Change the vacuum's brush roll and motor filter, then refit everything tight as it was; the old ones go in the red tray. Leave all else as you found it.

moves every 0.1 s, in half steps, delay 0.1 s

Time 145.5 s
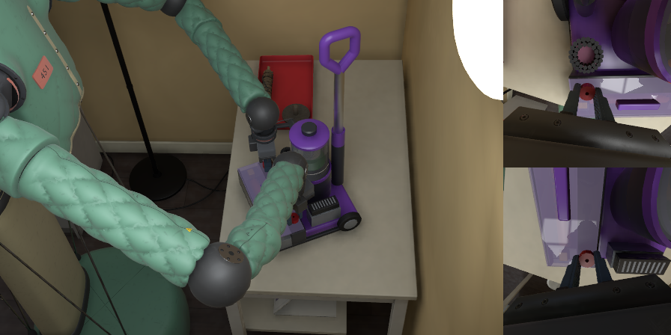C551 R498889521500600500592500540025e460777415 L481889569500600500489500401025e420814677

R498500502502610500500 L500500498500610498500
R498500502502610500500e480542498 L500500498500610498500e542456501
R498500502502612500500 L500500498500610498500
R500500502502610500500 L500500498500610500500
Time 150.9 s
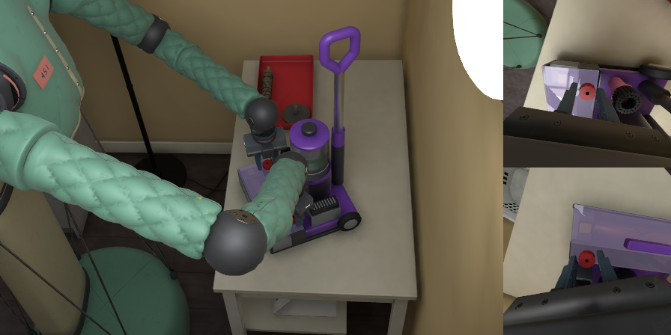C551 R498889522500600500434500575036e470759424 L481889568500600500598500520036e396839662

hold
hold
L498496498
R498496500500504500500 L498496498500504500500
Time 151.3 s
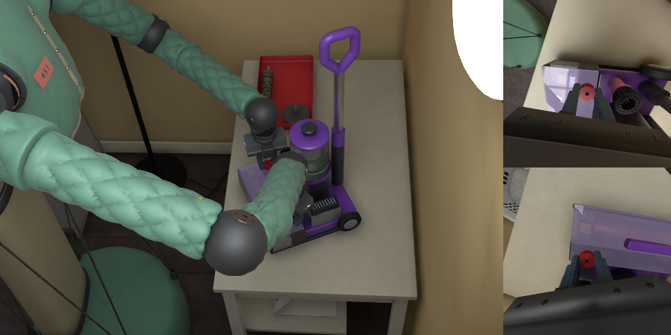C551 R498889521500600500434500575027e470759424 L481889569500600500598500520026e396840662

R498496500500538500500 L498496498500538500500
R498498500500580500500e491526493 L498496498500580500500e548460529
R498498500500602500500 L498496498500602500500
R498498500500606498500 L498496498500608500500
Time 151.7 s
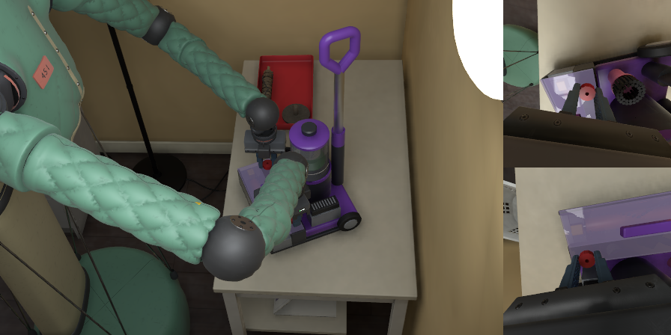C551 R498889521499600500478500598027e468763421 L481889569500600500595500470026e403832668

R498498500500608498500e485538490 L498496498500608498500e553450526
R498498500500608500500 L498496498500606498500
R498498500500610500500 L498496498500610500500
R498498500500610500500e483540494 L498496498500610500500e548452515
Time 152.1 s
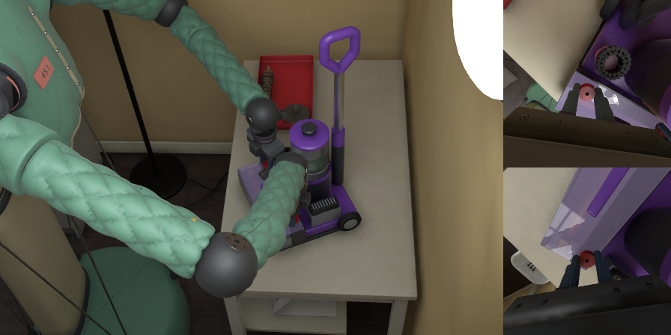C551 R498889521500600500557500582027e463771417 L481889569500600500542500409026e413822674

R498498500500608500500 L498496498500608500500
R498498500500608500500 L498496498500606500500
R498498500500610500500e482542498 L498496498498608500500e543456507
R498498500500608500500 L498496498500608500500
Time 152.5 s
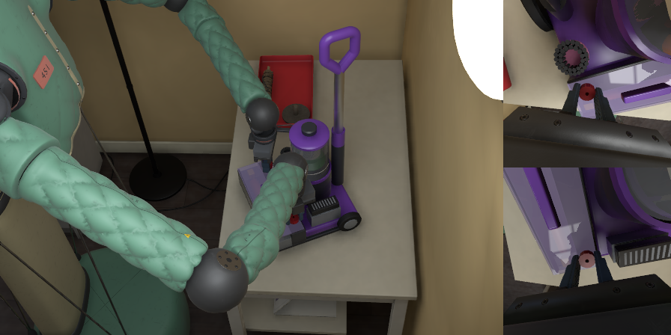C551 R498889521500600500599500514027e459778415 L481889569500600500463500407026e422811678

R498498500500608500500e482540500 L498496498500608500500
R498498500500610500500 L498496498498610500500
R498498500500608500500 L498496498500606500500
R498498500502608500500e480542502 L498496498500608500500e540458497
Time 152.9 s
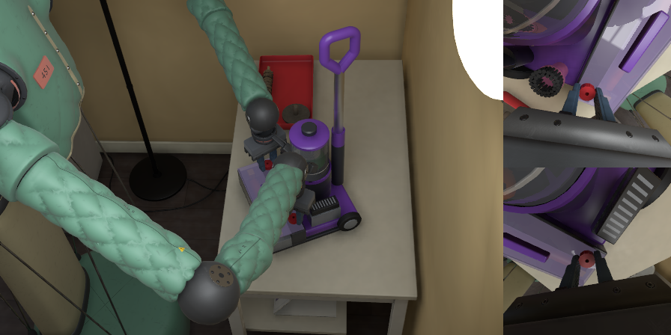C551 R498889521500600499577500436027e454787413 L481890569500600500406500465026e430803679

R500498500502608500500 L498496498498608500500
R500498500500610500500 L498496498500610500500
R500498500502610500500e476542505 L498496498500610500500
R500498500502610500500 L498496498500608500500
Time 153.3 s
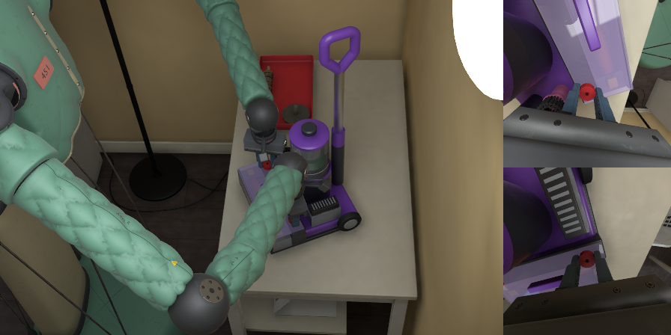C551 R498890521500600500505500400027e448795412 L481890569500600500411500545026e437794679

R500498500500608500500 L498496498500608500500
R500498500500610500500e475544509 L498496498500610500500e537458488
R500498500500610498500 L498496498500610500500
R500498500500604498500 L498496498500604500500
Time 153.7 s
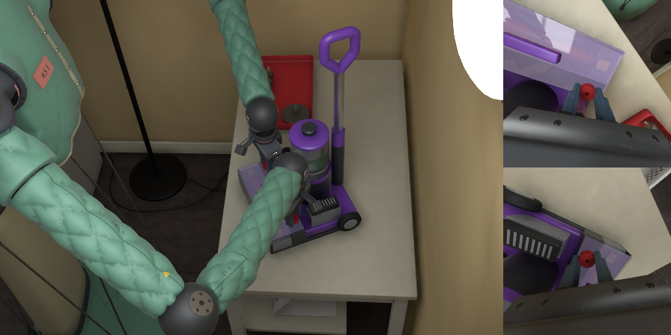C551 R498890522499600500438500421027e443802412 L481890569500600500462500593026e442787679

R500498500500572500500e483530512 L498496500500572500500
R500496500500528500500 L498496498500528500500
hold
hold
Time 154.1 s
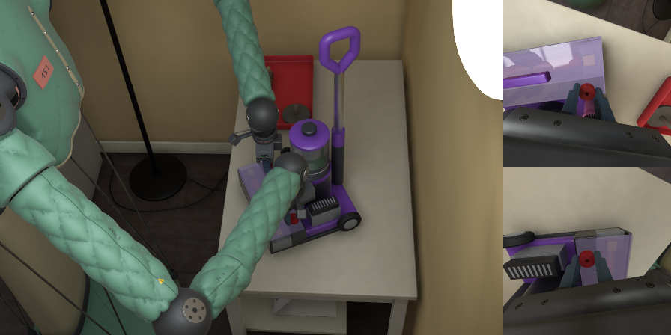C551 R498890522500600500411500454027e439808413 L481890569500600500505500600026e446781678

R498498500500500500500 L498498500
hold
hold
hold
R498498498500500500500
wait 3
R498498500500500500510 L498498500500500500510
hold
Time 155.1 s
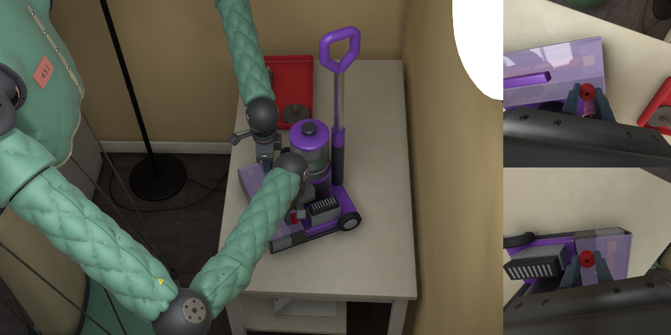C551 R498890522500600500411500455027e439808413 L481890569500600500504500600026e446782678

hold
hold
R498496498500494500500 L498496498500496500500
R498496498500458500500 L498496498500460500500
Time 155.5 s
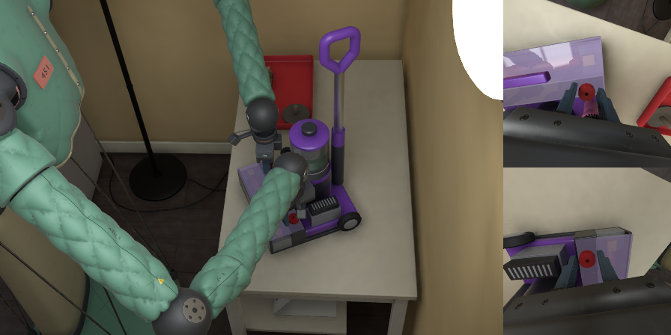C551 R498890522499600500411500455037e439808413 L481890569500600500504500600036e446782678

R500496500500418500500e529468503 L498496498500420500500
R500496500502398500500 L498496498500400500500
R500496500502396500500e533460504 L498498500500394500500
R498496500500394500500 L498498500502392500500
